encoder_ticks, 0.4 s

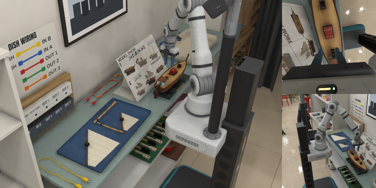R joints 38 20 121 0 41 -122, 397 -262 190, -3 2 -100, -99 10 3, 39. Torso joints 547. Base. Camera -425 1306 1224, 45 -68 -58, -83 -55 0
2479,2280,3424,2049,2513,660,39,547,0,0,2048

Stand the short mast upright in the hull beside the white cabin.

2342,2246,3447,2074,2585,959,24,547,0,0,2048
